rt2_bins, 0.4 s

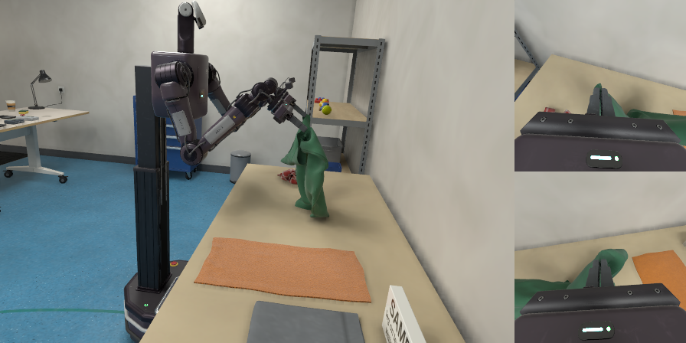R 591 -220 1192, 81 0 -59, -3 -100 -5, 3. L 586 157 1195, 81 7 -58, 15 -98 10, 3. Base. Camera 585 -1554 1417, -11 95 -29, 99 14 6

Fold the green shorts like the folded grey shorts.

0 132 124 174 128 107 126 249 135 136 173 134 109 115 244 128 128 128
